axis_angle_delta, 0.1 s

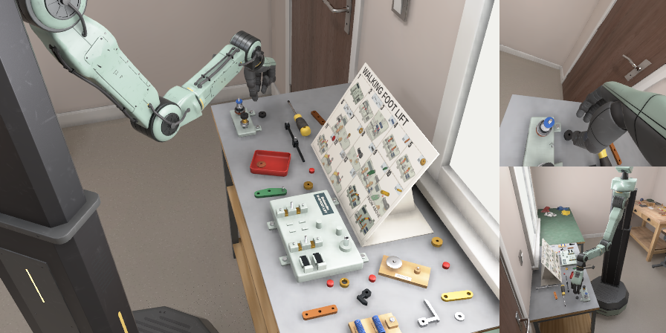R 708 -137 101, 3 1 -100, 100 1 3, 29, tips 20 32 148, 30 80 150, 8 80 149, -13 48 79. Base. Camera -578 -664 965, 70 31 -65, 37 -93 -5

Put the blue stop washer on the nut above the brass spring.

position: -1.3 3.5 0.7; rotation: 0.22 0.91 0.35 0.2; gripper: 2.6; thumb: 0.0 -0.1 0.0; index: 0.0 -0.1 -0.1; middle: -0.1 0.0 0.0; ring: 0.0 0.0 0.1
base: 0.0 0.0 0.0
